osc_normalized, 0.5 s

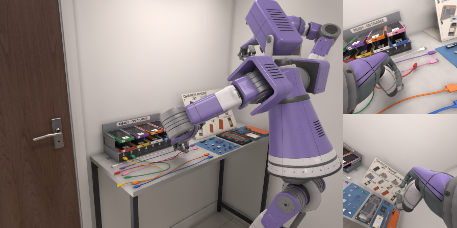R 400 -274 1331, 0 0 -100, 100 0 0, 11, tips 17 28 106, 17 66 108, 6 43 74, -10 40 66. L 415 186 883, 2 -29 -96, -99 -12 2, 0, tips 18 -39 106, 19 -51 108, 7 -45 64, -10 -43 57. Base. Camera -479 1000 1428, 74 -61 -27, -63 -77 1

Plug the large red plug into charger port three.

[0.000, 0.000, 0.000, 0.000, 0.000, 0.000, 0.76, 0.000, 0.000, 0.000, 0.000, 0.000, 0.000, 0.000, 0.000, 0.000, 0.000, 0.000, 0.000, -0.056, 0.030, 0.211, 0.000, -0.001, -0.101, 1.00, 0.000, 0.000, 0.000, 0.000, 0.000, 0.000, 0.000, 0.000, 0.000, 0.000, 0.000, 0.000, 0.000, 0.000, 0.000]
